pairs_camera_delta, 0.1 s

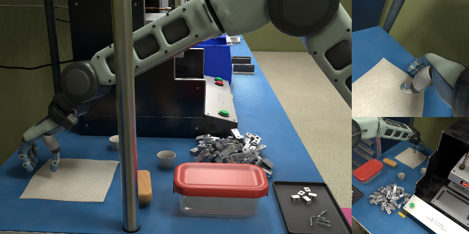R -283 104 838, -2 93 36, -100 -4 5, 35, tips 13 16 104, 18 63 105, 3 64 105, -10 64 102, -23 65 92. Camera 434, 0 -93 -37

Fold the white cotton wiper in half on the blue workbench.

position x=-1 y=+5 z=-3 rotation rx=+0.0 ry=-0.3 rz=-0.1 grip=-1 thumb thumb_x=+0 thumb_y=+0 thumb_z=+0 index index_x=+0 index_y=+0 index_z=+0 ring ring_x=+0 ring_y=+1 ring_z=+0 little little_x=+0 little_y=+0 little_z=+0
